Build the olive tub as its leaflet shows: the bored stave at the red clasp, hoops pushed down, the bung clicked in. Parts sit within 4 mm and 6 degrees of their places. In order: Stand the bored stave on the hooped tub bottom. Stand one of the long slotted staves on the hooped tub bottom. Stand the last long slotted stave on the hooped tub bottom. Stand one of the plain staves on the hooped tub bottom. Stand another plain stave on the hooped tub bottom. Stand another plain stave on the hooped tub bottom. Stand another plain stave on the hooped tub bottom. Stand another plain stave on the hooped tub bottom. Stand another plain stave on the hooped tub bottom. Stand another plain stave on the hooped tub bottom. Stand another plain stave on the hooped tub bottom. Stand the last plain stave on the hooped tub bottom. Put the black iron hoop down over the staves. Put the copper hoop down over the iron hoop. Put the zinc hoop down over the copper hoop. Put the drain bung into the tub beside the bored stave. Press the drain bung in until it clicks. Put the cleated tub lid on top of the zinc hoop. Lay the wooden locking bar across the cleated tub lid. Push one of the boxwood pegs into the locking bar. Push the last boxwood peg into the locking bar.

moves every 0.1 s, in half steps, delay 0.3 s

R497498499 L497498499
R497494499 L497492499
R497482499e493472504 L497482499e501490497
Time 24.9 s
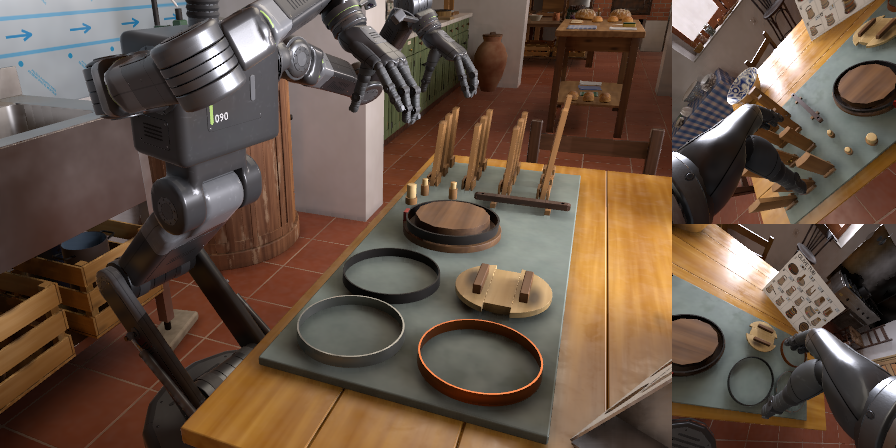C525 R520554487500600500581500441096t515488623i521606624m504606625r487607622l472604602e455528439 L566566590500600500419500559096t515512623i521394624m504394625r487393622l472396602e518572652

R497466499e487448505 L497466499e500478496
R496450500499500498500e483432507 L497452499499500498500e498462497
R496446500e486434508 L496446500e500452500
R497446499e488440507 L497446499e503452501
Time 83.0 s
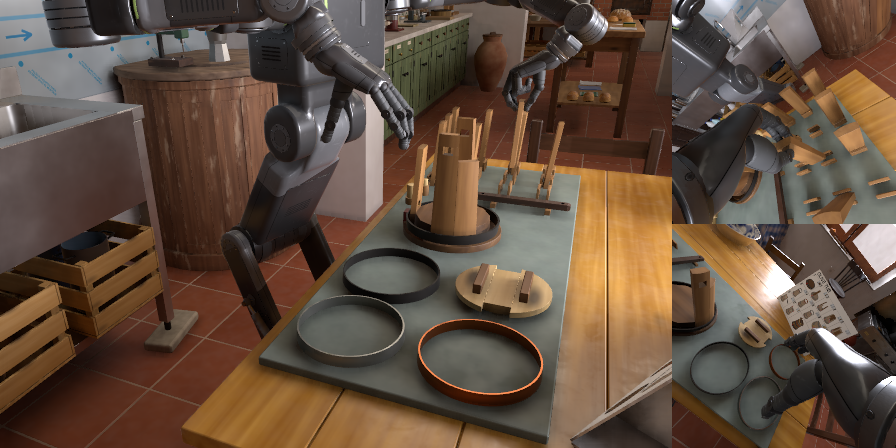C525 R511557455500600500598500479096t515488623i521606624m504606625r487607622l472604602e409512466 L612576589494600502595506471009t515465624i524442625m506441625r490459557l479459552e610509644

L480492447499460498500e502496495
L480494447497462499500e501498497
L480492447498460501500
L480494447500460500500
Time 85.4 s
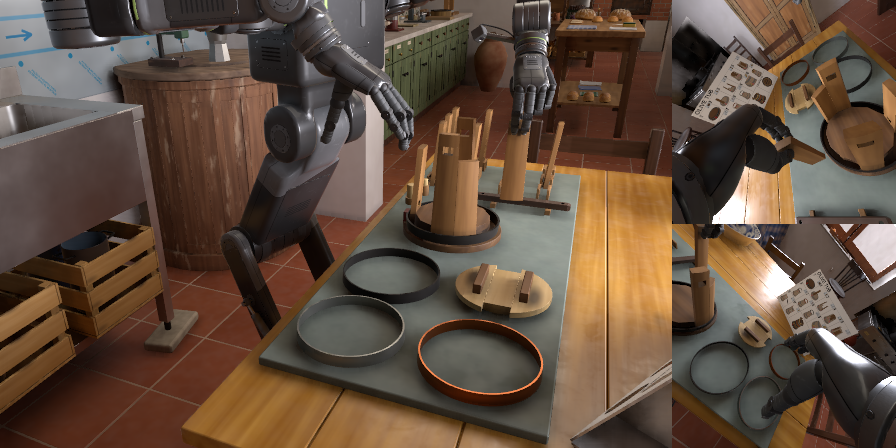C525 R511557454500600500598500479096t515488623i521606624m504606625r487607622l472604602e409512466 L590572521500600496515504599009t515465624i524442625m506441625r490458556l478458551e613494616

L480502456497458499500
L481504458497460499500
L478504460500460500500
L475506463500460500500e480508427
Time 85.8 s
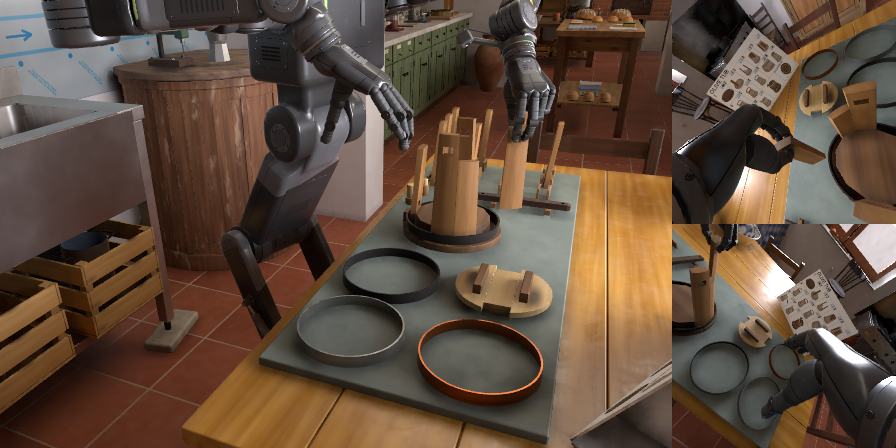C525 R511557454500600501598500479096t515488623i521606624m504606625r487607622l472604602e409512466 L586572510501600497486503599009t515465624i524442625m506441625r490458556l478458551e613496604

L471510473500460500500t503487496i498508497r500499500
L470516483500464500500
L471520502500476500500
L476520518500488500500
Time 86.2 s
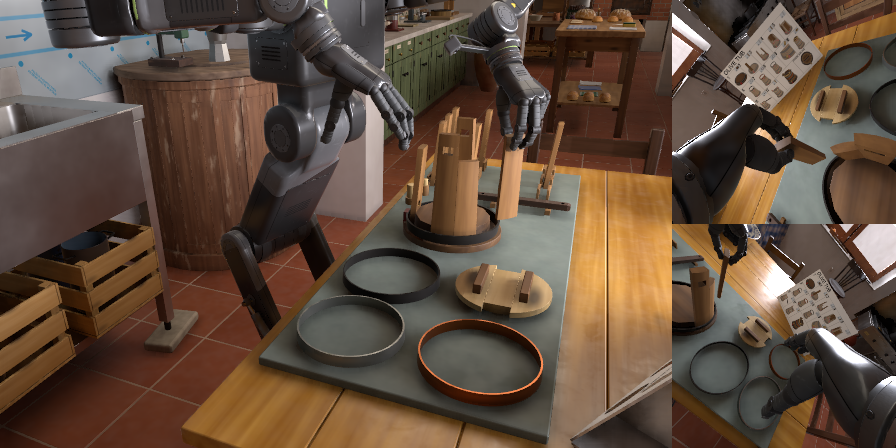C525 R511557454500600500598500479096t515488623i521606624m504606625r487607622l472604602e409512466 L581574502502600497458504591009t515465624i524442625m506441625r490458556l478458551e610500590

L486512519
L495504512500498500500
hold
hold
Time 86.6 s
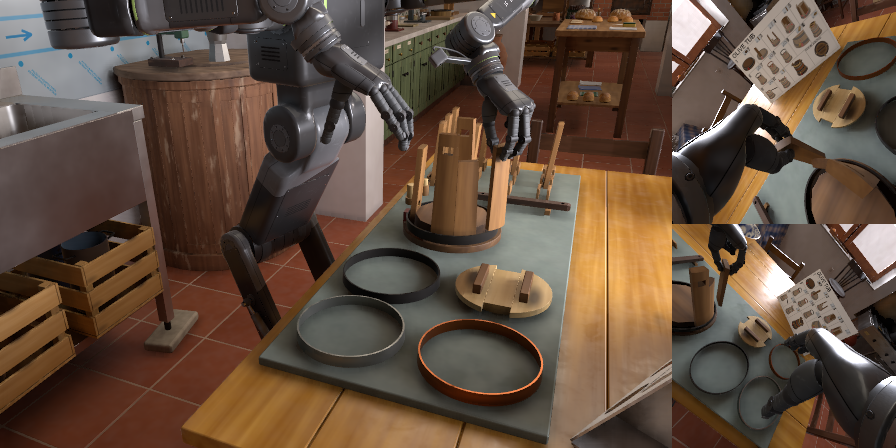C525 R511557454500600501598500479096t515488623i521606624m504606625r487607622l472604602e409512466 L576578500502600497442504581009t516465624i524442625m506441625r490457556l478458551e607504581

L498498501
hold
hold
L500498504
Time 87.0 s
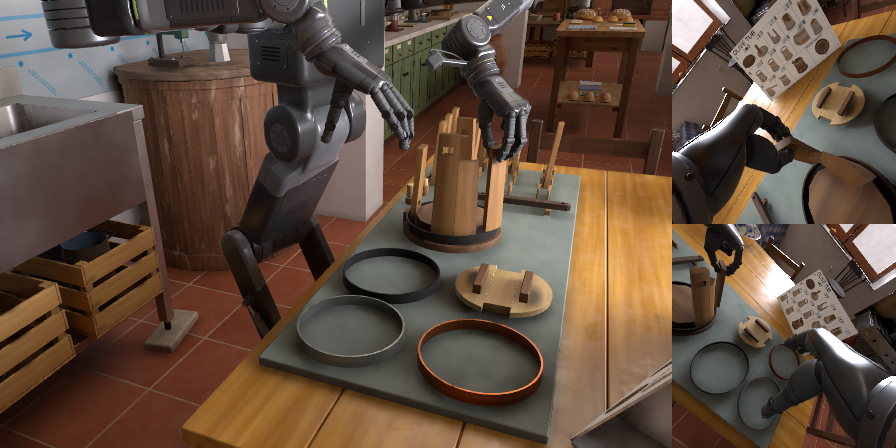C525 R511557454500600500598500479096t515488623i521606624m504606625r487607622l472604602e409512466 L575579501502600497441504581009t516465624i524442625m506441625r490457556l478458551e607504581

hold
L500498504
hold
hold
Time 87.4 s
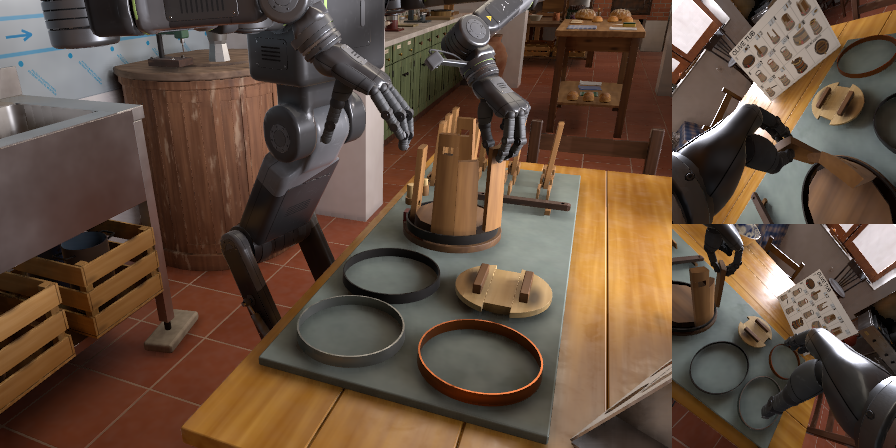C525 R511557454500600501598500479096t515488623i521606624m504606625r487607622l472604602e409512466 L575579501502600497441504581009t516465624i524442625m506441625r490457556l478458551e607504581

L496502509501498502500
L491506517504496503500
L489504517505498504500
L490502515504498507500
L492504511499498507500e504500507
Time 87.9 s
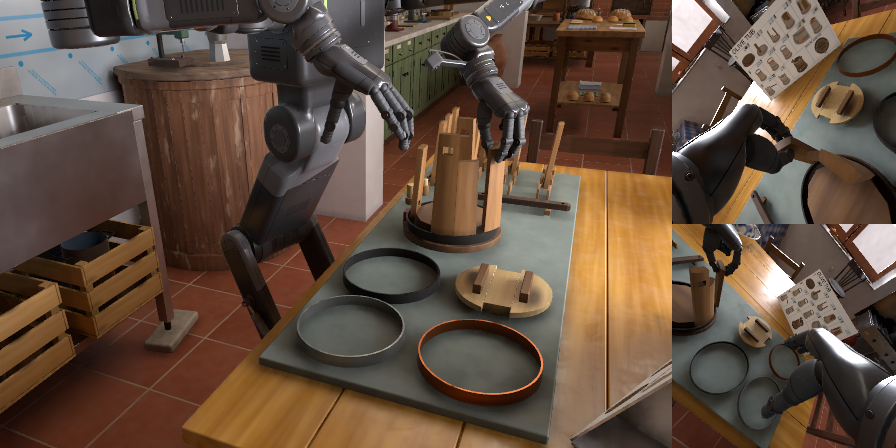C525 R511557454500600501598500479096t515488623i521606624m504606625r487607622l472604602e409512466 L575579502502600497441503581009t516465624i524442625m506441625r490457556l478458551e607504581

L492510511494500506500
L495516512490500499500
L492518511489500492500
L492520507491500491500
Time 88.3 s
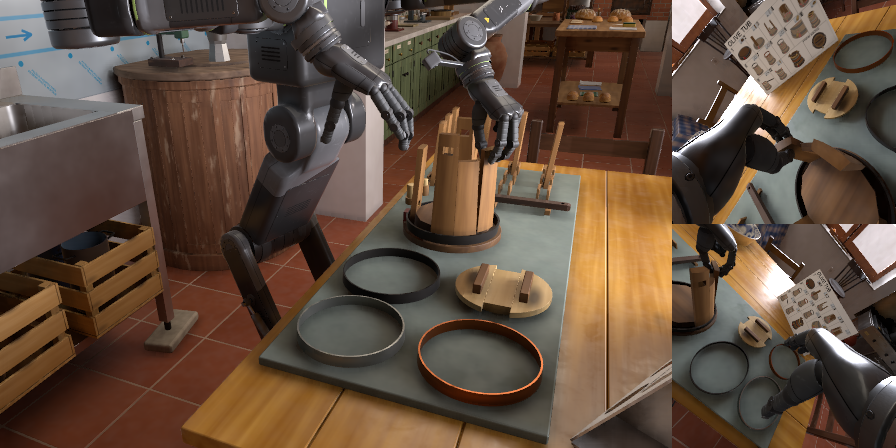C525 R511557454500600501598500479096t515488623i521606624m504606625r487607622l472604602e409512466 L572581505497600499439499580009t516465624i524442625m506441624r490457556l478458551e608505582

L493518504496500493500
L497512504
L499504503499500498500
Lt501486495
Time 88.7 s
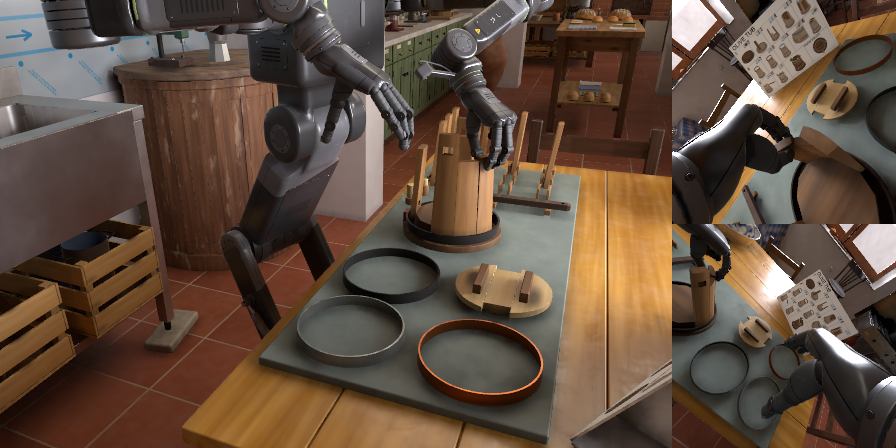C525 R511557454500600500598500479096t515488623i521606624m504606625r487607622l472604602e409512466 L571584506501600493440506580009t516465624i524442625m506441624r490457556l478458551e608509582

hold
Lt501490497i499506498m500503499
Lt501497499i500502499m500501499
Lt500501500i500499500m500499500
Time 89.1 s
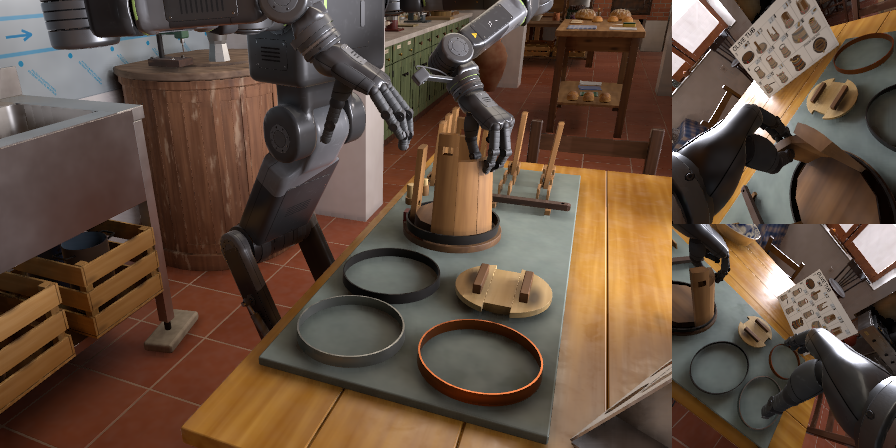C525 R511557454500600501598500479096t515488623i521606624m504606625r487607622l472604602e409512466 L570586506503600492440508580009t515465624i524442625m506441624r490457556l478458551e608511581

Lt500502500i500499500m500499500
Lt500502500i500498500m500498500
Lt500502500i500498500m500497500
Lt500505500i500494500m500494500r500501501l500501501
Lt500507500i500492500m500493500r500500503l501502504
Lt500507500i500493500m500494501r500502506l500501503
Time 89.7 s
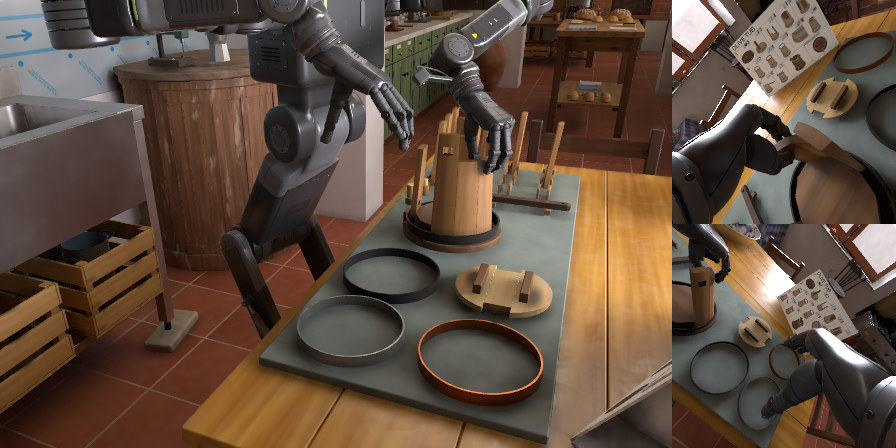C525 R511557454500600501598500479096t515488623i521606624m504606625r487607622l472604602e409512466 L571586506503600492440508580014t515468624i524440625m506439624r490457556l478458551e608511581

Lr500501504l501502505
Lr500503504l500500503
Lr500502503l500500503
Lr500501503l500500502
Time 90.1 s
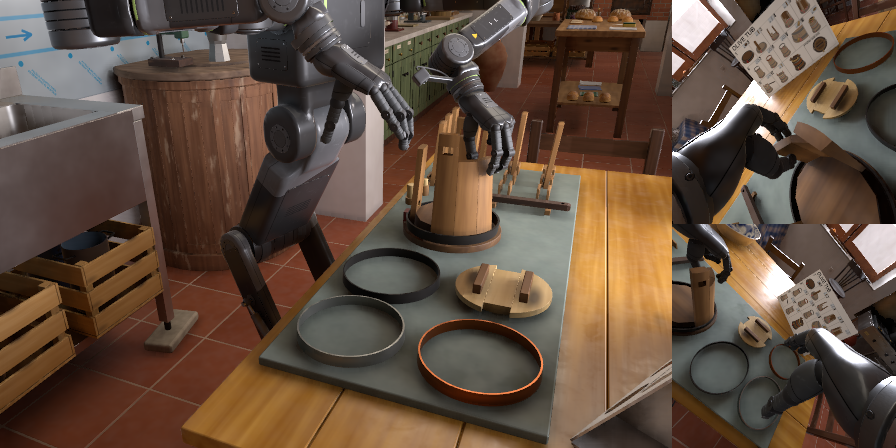C525 R511557454500600501598500479096t515488623i521606624m504606625r487607622l472604602e409512466 L571586506503600492440508580027t515474624i524432625m506432625r490458559l478459554e608511581

hold
L501494502r500500502
L501480502r500499502l501500501
L502462503e499470503
L507446512500506500500e508454523
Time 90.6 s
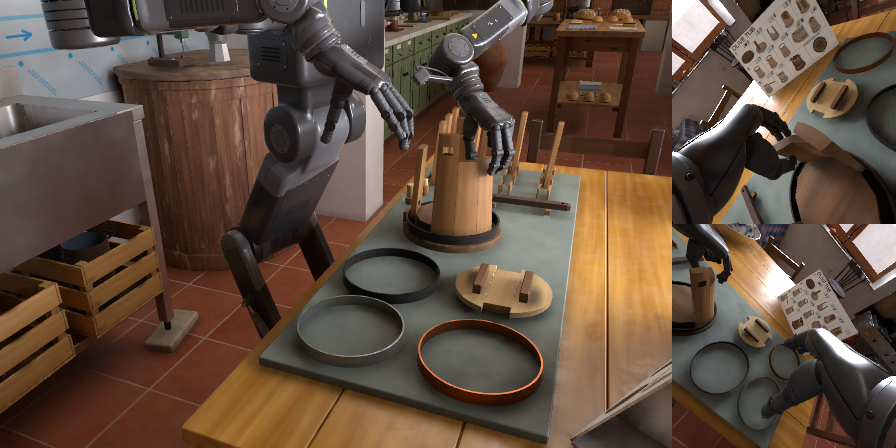C525 R511557454500600501598500479096t515488623i521606624m504606625r487607622l472604602e409512466 L571586506503600492440508580030t515476624i524431625m506431625r490461564l478460558e608511581

L513438523501514502500l500501501
L518444536501526502500
L522456547503534501500
L523468554503538501500
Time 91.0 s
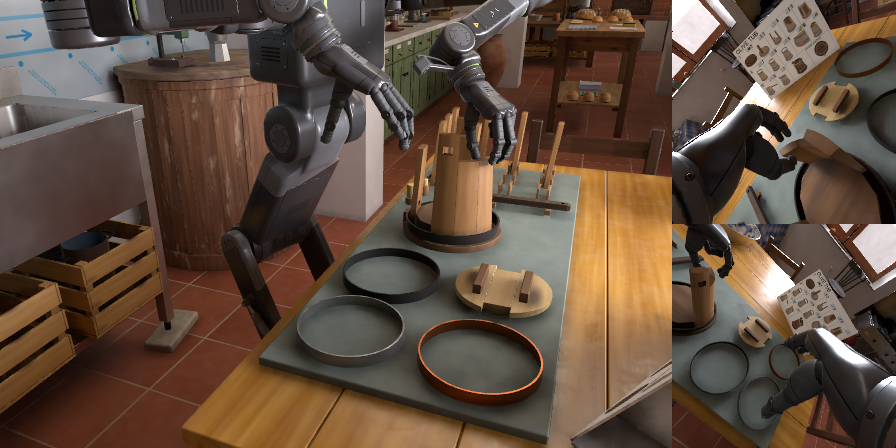C525 R511557454500600501598500479096t515488623i521606624m504606625r487607622l472604602e409512466 L571579507503600492441508580030t515476624i524431625m506431625r490460566l479460559e608505583

L521476555503540501500e513474593
L518484557503540501500e507476590
L518486557503540501500e501476589
L519490558503540501500e496480583
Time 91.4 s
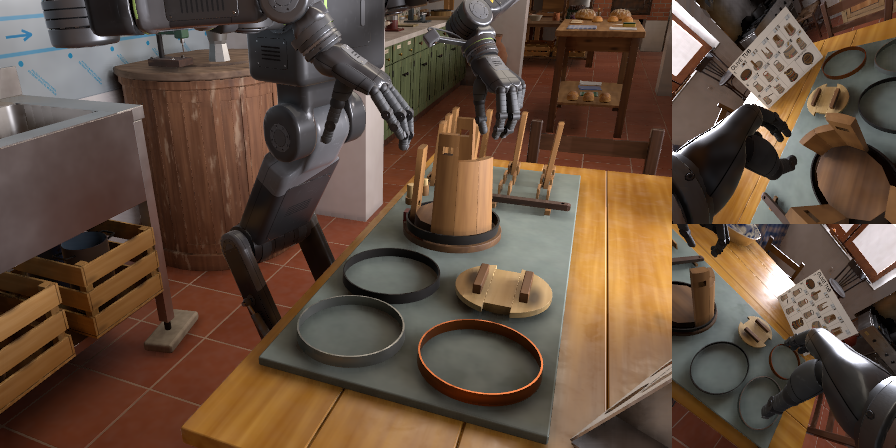C525 R511557455500600501598500479096t515488623i521606624m504606625r487607622l472604602e409512466 L575570515501600493460506591030t515476624i524431625m506431625r490460566l478461560e612498600

L519492558503540501500
L517494559501540502500e491500578
L517496559500540500500e491520583
L516498562502540499500e490532577
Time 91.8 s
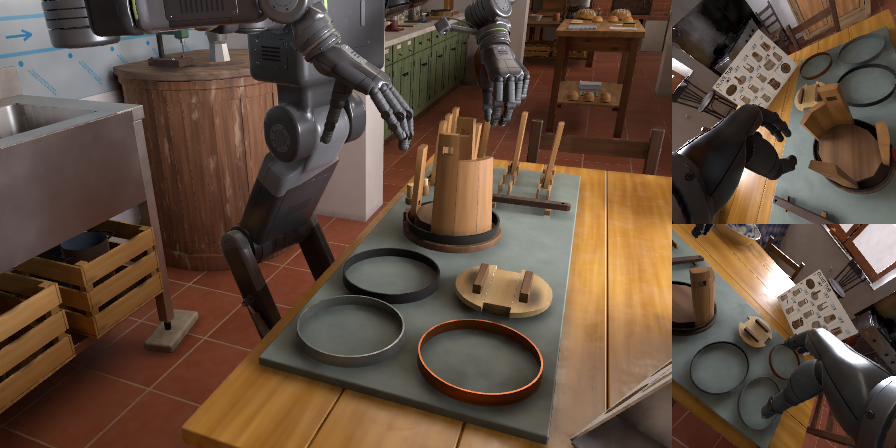C525 R511557454500600501598500479096t515488623i521606624m504606625r487607622l472604602e409512466 L578568525499600495484505599030t515476624i524431625m506431625r490460566l478461560e613493618

L515500560502540499500
L515500560502540499500
L515500560502540499500
L514500563500542500500
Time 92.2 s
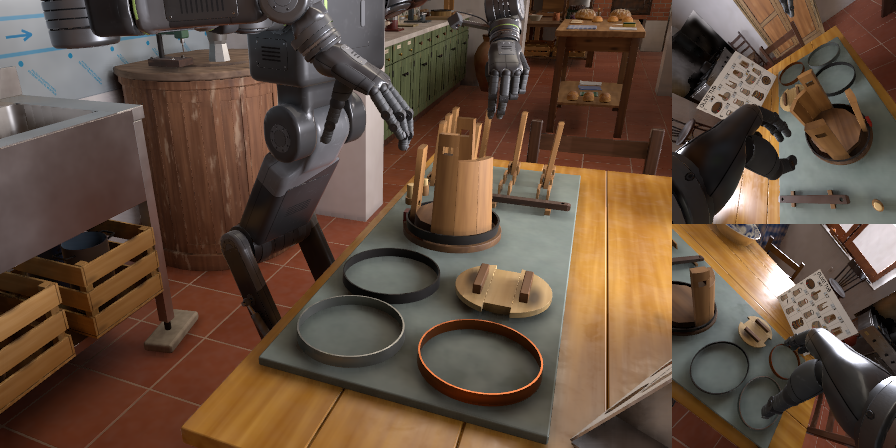C525 R511557455500600501598500479096t515488623i521606624m504606625r487607622l472604602e409512466 L582567539498600496516504599030t515476624i524431625m506431625r490460566l478461560e611496635

L514502563501542502500
L514502563501540502500
L514502563500540500500
L514504563500540500500
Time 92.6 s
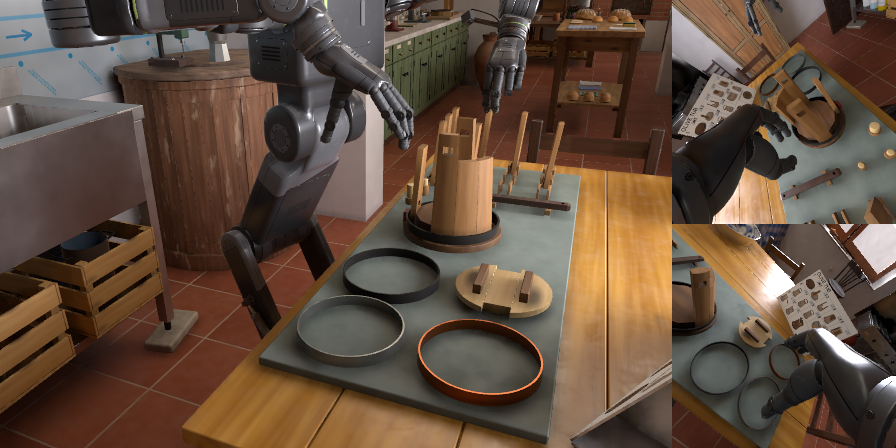C525 R511557455500600500598500479096t515488623i521606624m504606625r487607622l472604602e409512466 L585567552498600497543503590030t515476624i524431625m506431625r490460566l478461560e607501648

L514504563502542499500
L515504565502542499500
L517502564500540500500
L517504564500540500500
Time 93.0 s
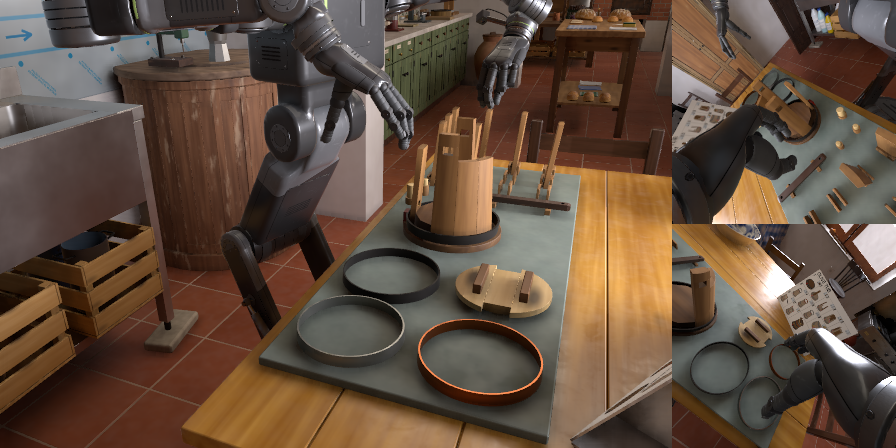C525 R511557455500600500598500479096t515488623i521606624m504606625r487607622l472604602e409512466 L588567565496600498567504575030t515476624i524431625m506431625r490460566l478461560e603506657

L515506565500540500500
L517506564502542499500
L517504564503540501500
L517504564501540502500
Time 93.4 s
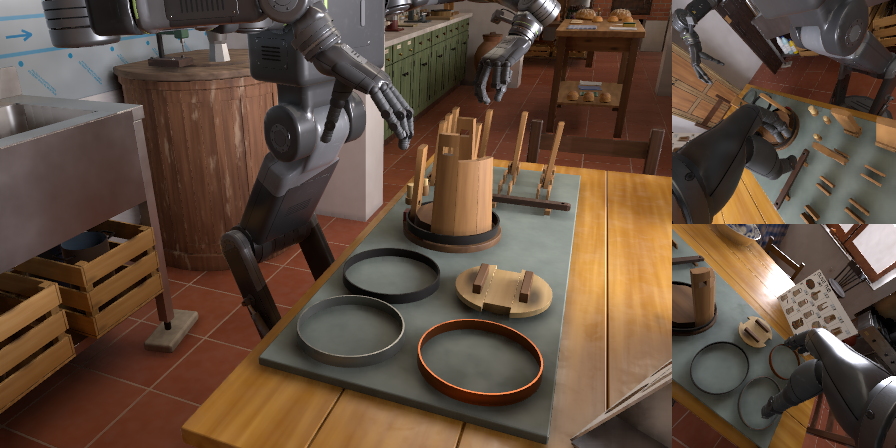C525 R511557455500600500598500479096t515488623i521606624m504606625r487607622l472604602e409512466 L590568578496600498585504552030t515476624i524431625m506431625r490460566l478461560e600509662

L516506562500540500500
L516506562502540499500
L517508564502540499500
L519508563501542502500
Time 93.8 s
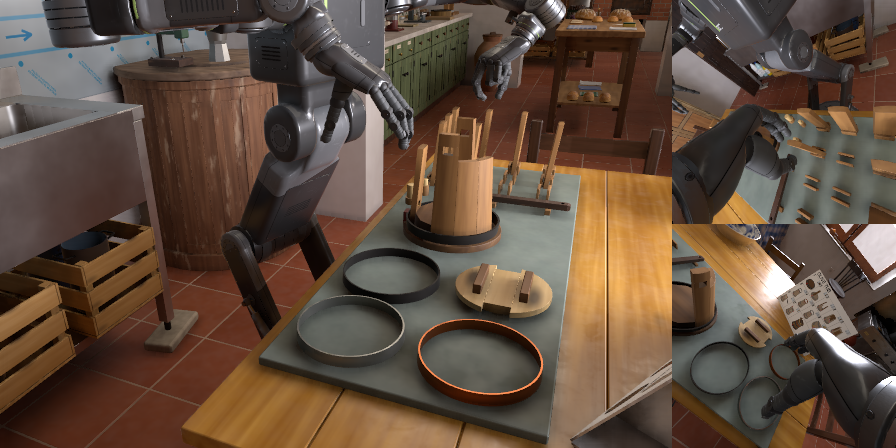C525 R511557455500600500598500479096t515488623i521606624m504606625r487607622l472604602e409512466 L593569590495600499595505530030t515476624i524431625m506431625r490460566l478461560e597510666

L518510561501542502500
L517512559503540501500
L517516559502540499500
L518524557500538500500
